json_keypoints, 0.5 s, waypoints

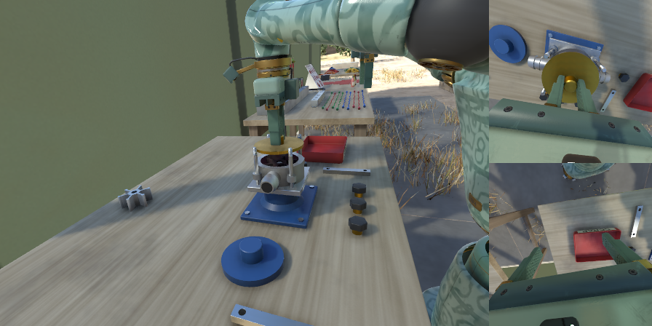R 399 -244 214, 0 0 -100, 0 100 0, 110. L 614 176 161, 0 0 -100, -9 -100 0, 23. Base. Camera 517 686 309, 30 -88 -36, -95 -28 -11
{"right": {"points": [399.3, -243.6, 333.8, 399.0, -308.7, 213.8, 399.0, -178.7, 213.8]}, "left": {"points": [614.0, 176.1, 280.7, 611.6, 154.7, 160.7, 615.6, 197.8, 160.7]}, "base": [0.0, 0.0, 0.000]}

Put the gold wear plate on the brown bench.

{"right": {"points": [399.1, -243.7, 333.6, 398.9, -308.7, 213.6, 398.9, -178.7, 213.6]}, "left": {"points": [586.0, 216.5, 353.0, 584.8, 206.7, 233.0, 586.6, 226.6, 233.0]}}
